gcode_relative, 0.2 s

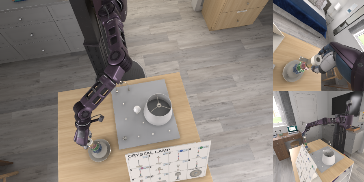R 46 -771 282, 0 1 -100, -9 -100 -1, 23, tips 12 14 104, 13 63 105, 6 37 62, -8 34 55, -18 32 49. Base. Camera 324 -924 1248, -8 42 -91, 99 12 -3

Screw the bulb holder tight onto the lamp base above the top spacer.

G91 G1 X0.3 Y-1.6 Z0.5 A-0.4 B0.1 C22.9 S19.2
M100 (thumb) -0.1 4.8 -0.1
M100 (index) -1.0 -4.1 0.0
